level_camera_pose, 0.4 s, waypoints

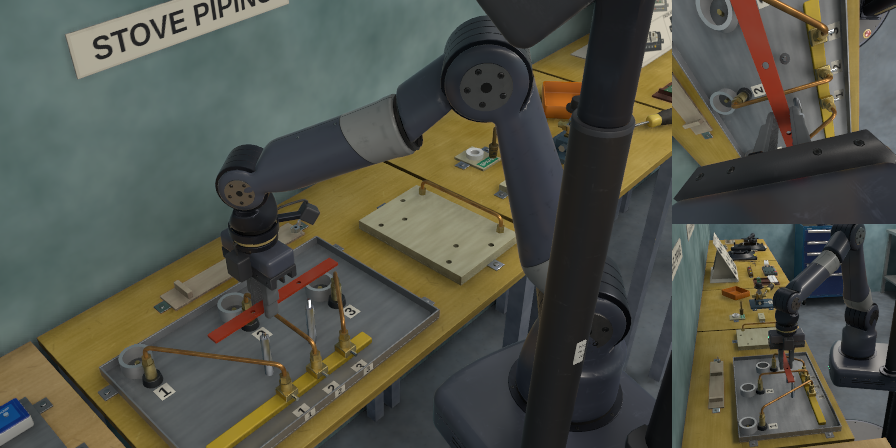R -142 728 813, 0 100 0, 70 0 -72, 19. Base. Camera 842, -3 59 81, 100 5 0
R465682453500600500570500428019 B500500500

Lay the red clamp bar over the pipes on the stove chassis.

R468685449500600500570500428000
